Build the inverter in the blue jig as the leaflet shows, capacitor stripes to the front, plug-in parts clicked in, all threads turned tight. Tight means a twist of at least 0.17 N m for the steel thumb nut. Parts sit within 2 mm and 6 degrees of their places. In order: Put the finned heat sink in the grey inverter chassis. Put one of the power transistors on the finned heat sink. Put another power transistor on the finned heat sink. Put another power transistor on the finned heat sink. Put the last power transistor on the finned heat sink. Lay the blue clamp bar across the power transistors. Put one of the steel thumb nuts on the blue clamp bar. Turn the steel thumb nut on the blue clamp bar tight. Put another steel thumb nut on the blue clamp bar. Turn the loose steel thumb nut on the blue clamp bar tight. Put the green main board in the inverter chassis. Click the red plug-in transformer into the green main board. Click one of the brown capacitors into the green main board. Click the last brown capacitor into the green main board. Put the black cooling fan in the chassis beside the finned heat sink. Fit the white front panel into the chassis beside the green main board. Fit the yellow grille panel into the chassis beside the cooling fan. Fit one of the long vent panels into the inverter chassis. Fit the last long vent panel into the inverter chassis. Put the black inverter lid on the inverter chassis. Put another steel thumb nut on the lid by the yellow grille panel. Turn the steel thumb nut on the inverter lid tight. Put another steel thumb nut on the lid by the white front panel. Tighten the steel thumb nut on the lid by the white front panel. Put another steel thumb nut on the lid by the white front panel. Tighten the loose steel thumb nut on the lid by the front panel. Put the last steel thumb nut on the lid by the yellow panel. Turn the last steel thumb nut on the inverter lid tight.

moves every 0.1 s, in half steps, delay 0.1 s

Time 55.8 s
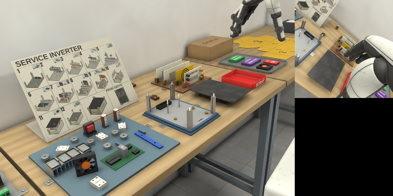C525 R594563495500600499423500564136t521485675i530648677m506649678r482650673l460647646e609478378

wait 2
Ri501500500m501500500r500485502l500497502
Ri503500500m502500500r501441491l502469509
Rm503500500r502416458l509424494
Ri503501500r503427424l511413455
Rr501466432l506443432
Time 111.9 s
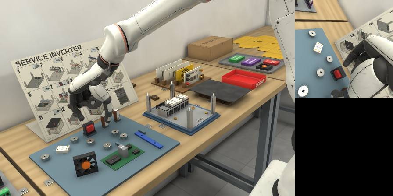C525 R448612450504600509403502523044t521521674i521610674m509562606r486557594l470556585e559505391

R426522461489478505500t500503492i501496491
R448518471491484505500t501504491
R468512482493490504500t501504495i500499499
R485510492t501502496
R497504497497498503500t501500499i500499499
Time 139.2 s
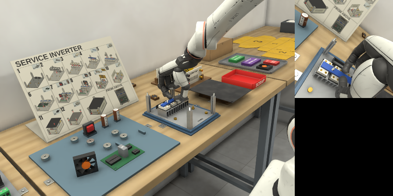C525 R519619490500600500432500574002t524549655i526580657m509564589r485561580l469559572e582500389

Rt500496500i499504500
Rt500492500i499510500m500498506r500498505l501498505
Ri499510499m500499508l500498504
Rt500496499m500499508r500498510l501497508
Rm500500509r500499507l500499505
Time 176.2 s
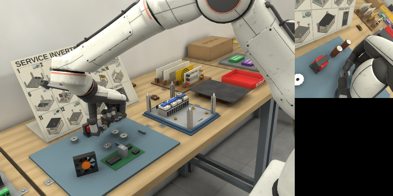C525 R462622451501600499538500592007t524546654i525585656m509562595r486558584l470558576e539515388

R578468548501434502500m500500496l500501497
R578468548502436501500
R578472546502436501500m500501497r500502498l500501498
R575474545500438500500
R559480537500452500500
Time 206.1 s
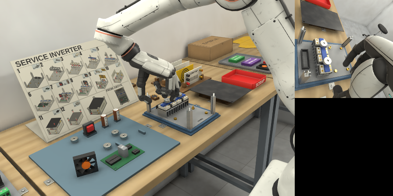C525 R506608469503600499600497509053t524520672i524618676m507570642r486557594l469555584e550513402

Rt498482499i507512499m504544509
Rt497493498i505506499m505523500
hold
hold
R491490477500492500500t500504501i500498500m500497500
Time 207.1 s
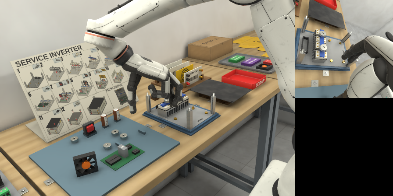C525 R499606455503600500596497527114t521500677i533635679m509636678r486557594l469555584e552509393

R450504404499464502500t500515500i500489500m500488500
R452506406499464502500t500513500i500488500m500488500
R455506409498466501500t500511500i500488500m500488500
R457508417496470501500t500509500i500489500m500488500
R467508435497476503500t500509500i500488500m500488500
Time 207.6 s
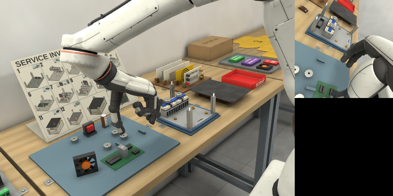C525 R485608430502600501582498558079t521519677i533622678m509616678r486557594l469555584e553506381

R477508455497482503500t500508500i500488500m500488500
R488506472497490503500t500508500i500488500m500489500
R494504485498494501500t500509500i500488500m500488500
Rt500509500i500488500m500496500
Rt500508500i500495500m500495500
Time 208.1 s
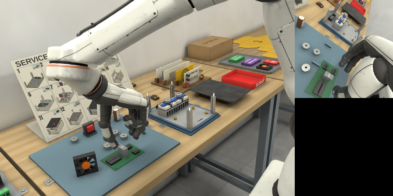C525 R479610417501600500572499570048t521531677i533603678m509598678r486557594l469555584e552506377

Rt500503500i500494500
Rt500503500
Rt501506498i500495499m500497499r500500499l501500499
Rt500501500i500499500m500500501r500499500l501500500
Rm500501500
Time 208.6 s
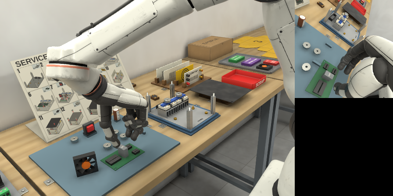C525 R479610417501600500572499570032t521540676i533593678m509593678r486557594l470555584e552506377

R503498503t500498501r500500501l500500501
hold
hold
hold
R496520514
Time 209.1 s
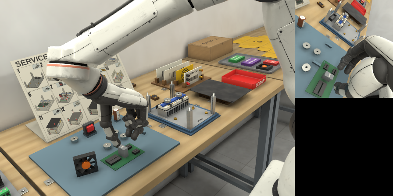C525 R479610418501600500572499570033t521540677i533594678m509594678r486557594l470555585e552506378

R489540528
R489548528
R494542516501500502500
R500530506
R502518501
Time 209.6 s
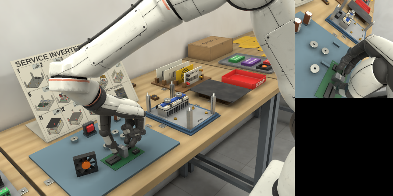C525 R476621423501600500572499570033t522540677i533594678m509594678r486557594l470555585e547509380

hold
hold
hold
hold
Rt500503500i500496500m500498500
Rt500505500i500494500m500496500
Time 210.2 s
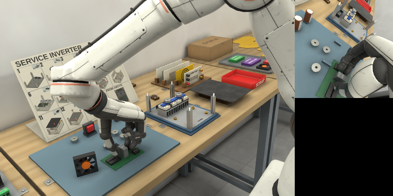C525 R476622423501600500572499570033t522540677i533593678m509594678r486557594l470555585e546510380

Rt500505500i500494500m500496500
Rt500504500i500494500m500496500
Rt500504500i500494500m500496500
Rt500504500i500494500m500496500
Rt499504500i500494499m500496500
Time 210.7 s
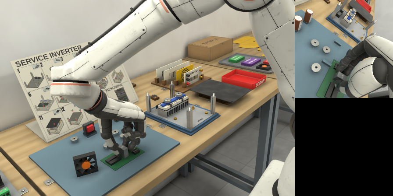C525 R476622423501600500572499570018t522547677i533584678m509587678r486557594l470555585e546510380

Rt499501500m500496500
Rt500499500i500499500m500496501
R502500501m500496501
Rm500495500
Rt500506499i499497499m500498499r500500499
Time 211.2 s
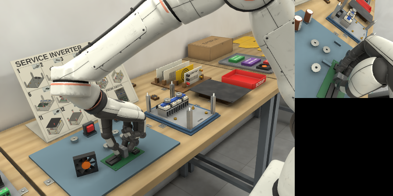C525 R476622423501600500572499570015t521546677i534582679m509582679r486557594l470555585e546510380

Rt501516496i499492498m500495497r500500496l500501497
Rt502525492i498489496m499491495l501501496
R504494501t503526491i498487495m499489494r500500496
R507476504t503526491i497486495m499487494r500500496l501501496
R516456512r500500496
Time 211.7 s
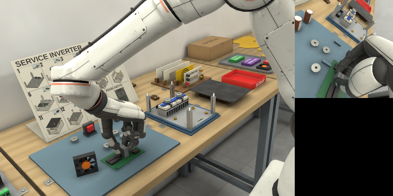C525 R476622423501600500572499570010t521549676i534580678m509581678r486557590l470556581e546510380

R536446531r500500496l501501497
R558446550r500501496l500501497
R572448562
R581450570m499488495r500501496l500501497
R584454574
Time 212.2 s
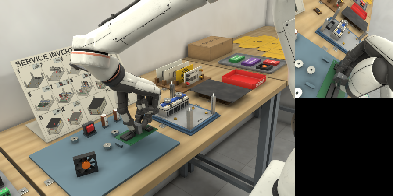C525 R489608435500600499572500570010t521549677i533580678m509581678r486558584l470558576e559504381

R586456575r499501497l500501497
R586462575
R589468576m499488494r499502498
R587478577
R589488578
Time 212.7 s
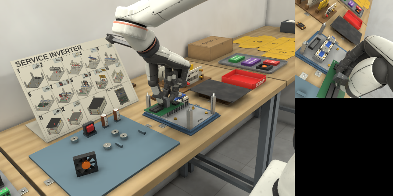C525 R513598455500600499572501570010t521549677i533580678m509581678r486559580l469559573e576499380

R586504575r500502499
R581522570
R561548553
R542566538
R522568519
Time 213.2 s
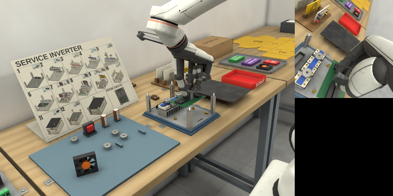C525 R533604473500600498572501570010t521549677i533580678m509581678r486561580l469559573e581499380

R508556506
R502538499
R502522499
R500510500
hold
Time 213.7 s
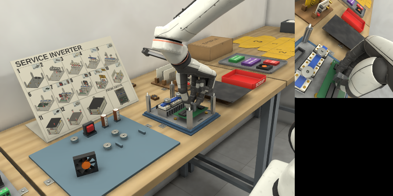C525 R535616475500600499572500570010t521549677i533580678m509581678r486561580l469559573e577500385

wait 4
R499498498
hold
hold
hold
R502500499502504501500
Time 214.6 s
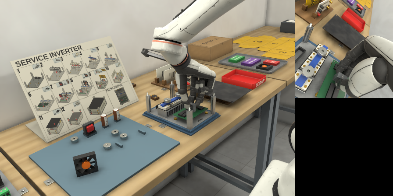C525 R534616475500600500572500570010t521549677i533580678m509581678r486561580l469559573e577500385

R502502499502506501500
R502508499
R502512501
R502514499
R502512499
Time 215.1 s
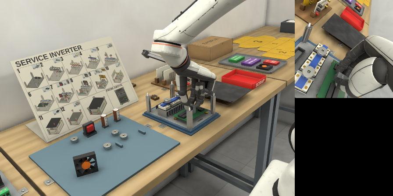C525 R534618475500600501574499568010t521549677i533580678m509581678r486561580l469559573e576500386

R500508500
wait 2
Rt502513496i499493497m499494497
Rt501500500i500499500m500499500
Rt500499500i500501500m500501500
Rt500499500i500502500m500502500
Rt500498500i500502500m500502500
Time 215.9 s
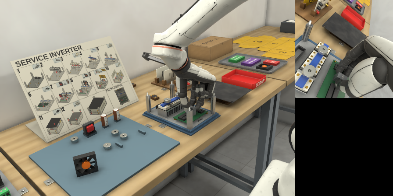C525 R534620475500600501574499568014t521547677i534581679m509582678r486561580l469559573e575500386

Rt500498500i500503500m500503500
Rt500492500i500510500m500509500r500497504l501498503
Rt500489500i500511500m500510500r500496505l501496505
Rt500489500i500508500r500497509l501497508
Rt501492500m500503500r500499506l500499505
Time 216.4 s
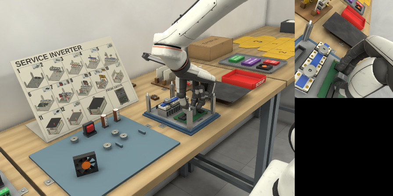C525 R534620475500600501574500568032t521538677i534592678m509592678r486558584l469556576e575500386

Rl500500503
Rr500500503l501500502
R498486499500498500500t500500499r500500503l501500502
R491462496500496500500t500502500r500500503l501500502
R469446492500482500500t500505500r500500503l500500503
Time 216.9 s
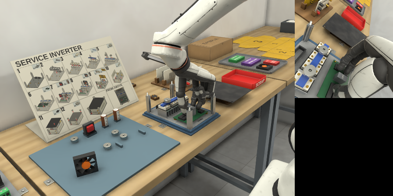C525 R534618475500600501573500568039t522533676i534593679m509593678r486557591l470556582e576500386

R436448487500464500500t500506501
R408458483500450500500
R390468480500442500500r500500501
R386478479500438500500
R386486479499436502500
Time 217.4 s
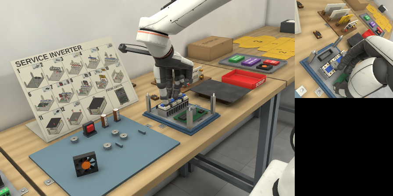C525 R511606471501600501539499592033t522539677i534593679m509593678r486557594l469556585e578499381

R383492477499434502500
R383494477499436502500
R381496478499436504500
R384498479499436504500
R384500479499436504500
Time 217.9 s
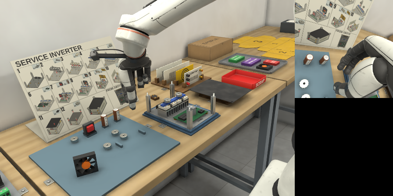C525 R479605465502600500479501598032t522539677i534593679m509593678r486557594l469556585e572500383

R388502480499438504500
R401504483499446504500
R423506487499458504500
R447504490499470504500
R472504496500484506500
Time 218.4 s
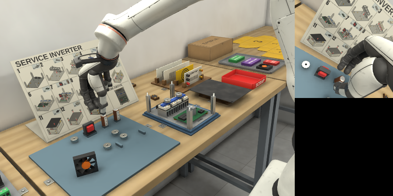C525 R452606460503600500435502576032t522540677i534593679m509593678r486557594l469556585e561504389

R487502499500492506500
R498502501
hold
hold
R502498499500500500500
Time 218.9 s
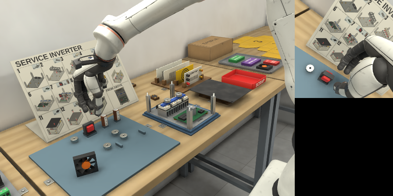C525 R449607460500600500430500572032t522540677i534593679m509593678r486557594l469556585e559505390

hold
hold
R488520493t499498500i500502500m500502500
R473540487
R475548486500498500500
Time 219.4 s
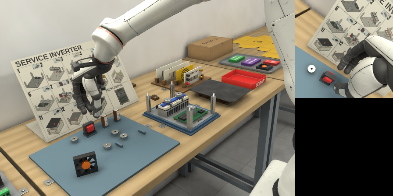C525 R447610459501600500430501572034t521539677i534594679m509594678r486557594l469556585e558506391

R485540492
R494530495
R501518498
R502506499
hold
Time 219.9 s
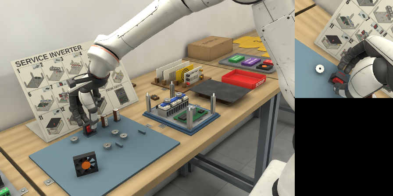C525 R444619457501600500430501571036t521538677i534595679m509595678r486557594l469556585e552508393

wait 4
R504498501
hold
hold
hold
Rt500507500i500493500m500494500
hold
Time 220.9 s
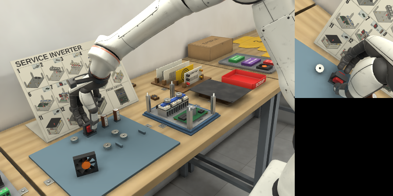C525 R444619457501600500430501571036t521538677i534595679m509595678r486557594l469556585e552508393

Rt500507500i500493500m500494500
Rt500501499i500493499m500494499
Rt500503499i500497499m500499499
Rt502518495i498491497m499493497r500500498l501500498
Rt504534489i497486495m499488495r500500496l501501496
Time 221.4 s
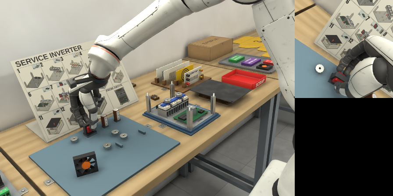C525 R444619457501600500430501571025t521541677i534587678m509588678r486557594l469556585e552508393

Rt505542483i497480493m499482492r500500496
R504484499t505540484r500500496l501501496
R504460501r500500496l501501497
R522442504r500500496l501501497
R552440508m498481492r500501496l500501497
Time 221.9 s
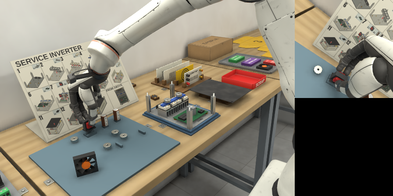C525 R445614457500600500430500571021t521545676i535587678m510588678r486557588l470557579e554508392

R586450511r500501496l500500497
R611464516r499501496l500501497
R621478517
R626488518i496479492r499501497l500501497
R626496518
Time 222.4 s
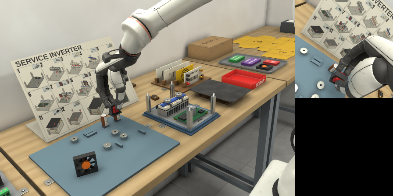C525 R471604461499600500430500571021t521545676i535587678m508588678r486558582l469559575e573500384

R626500518
R626504518r500502498l500501499
R628508519
R626512520
R624514518
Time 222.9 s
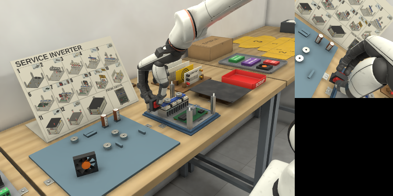C525 R505605466499600500430499571021t521545676i535587678m508588678r486560579l469560572e589498372

R608518515
R585522513
R553524510
R523522506
R506518500
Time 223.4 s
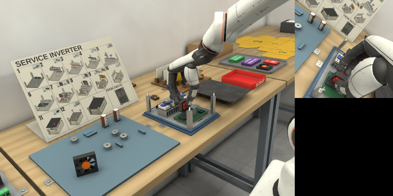C525 R527610469499600499429500571021t521545676i535587678m508588678r486560579l469560572e592498365

R502508499
hold
hold
hold
hold
hold
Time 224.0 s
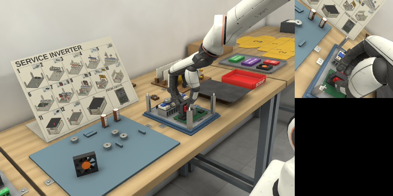C525 R527612469500600499429500571021t521545676i535587678m508588678r486560579l469560572e592498367

R500500500
hold
Rt506539484r500501500
R500498500
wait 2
R501500498501504502500
R501502498499508502500
hold
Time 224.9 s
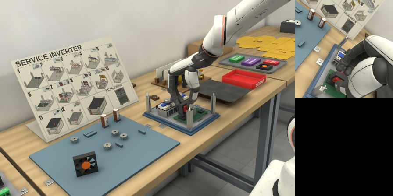C525 R527612469499600499431500572021t521545676i535587678m508588678r486561579l469560572e592498366

R500502500
R500506500
R501510498
R501514498
R500516500
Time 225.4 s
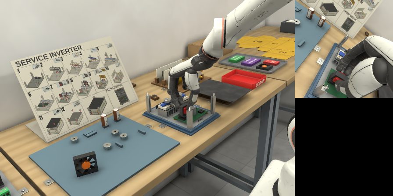C525 R527614468499600499432500573021t521545676i535587678m508588678r486561579l469560572e592498367

R500518500
R502520499
R502528499500500500500
R501534498
hold
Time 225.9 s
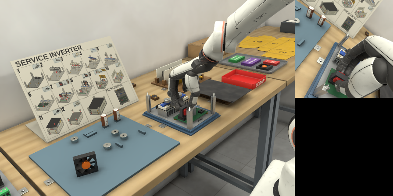C525 R527616469498600499432499574021t521544676i535586678m508587677r486561579l469560572e591498369

R501530498
R501520498
R501510498
R501504498
R501498498
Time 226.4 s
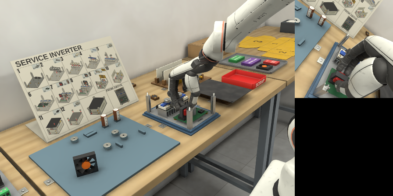C525 R527616469499600499432500573021t521544676i535586678m508587677r486561579l469560572e591498368

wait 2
Rt503531489i497485495m500487494
Rt501511497i499495498m500495498
Rt500499500i500501500m500501500
Rt500499500i500501500
Rt500498500i500501500m500501500
Rt500498500i500502500m500502500
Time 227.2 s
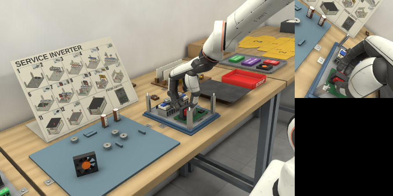C525 R527615469499600499432500573025t521542676i535589678m509589678r486561579l469560572e591498368

Rt500495500i500506500m500505500r500499502l500499502
Rt501495500i499507500m500507500l500500504
Rt501497500i499504500m500504500r500497508l500498505
Rm500501500r500498506l501497508
R500496500l501498505
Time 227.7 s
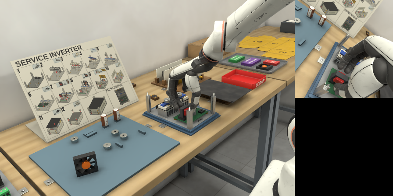C525 R527616468499600499432500573037t521537676i534596678m509596678r486558585l468558577e591498368

R494476502r500498505l501500504
R483458505l501500502
R453454509r500498504l500500502
R421464516r500500503l500499502
R400476521499498498500
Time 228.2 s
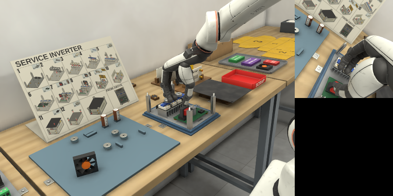C525 R519607470499600499432500573037t521537676i534595678m509595678r486556591l469557583e592498367

R390486523r500501502l501499501
R384492523l501499501
R383498521501498502500
R390502521
R395504520502498501500
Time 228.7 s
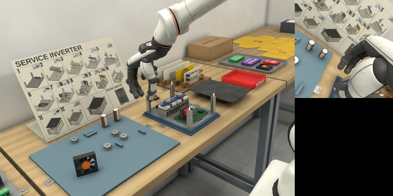C525 R489605476501600498431502572037t521537676i534595678m509595678r486557594l470555584e580499384

R417506516
R441506511501498504500
R465506508
R483504505
R494502502
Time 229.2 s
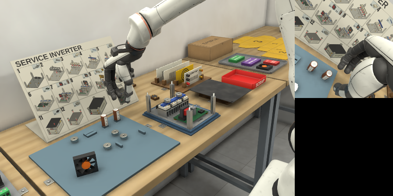C525 R471607480501600499430502572037t521537676i534595678m509595678r486557594l470555584e567503394

hold
hold
R502498499
hold
hold
R504498499
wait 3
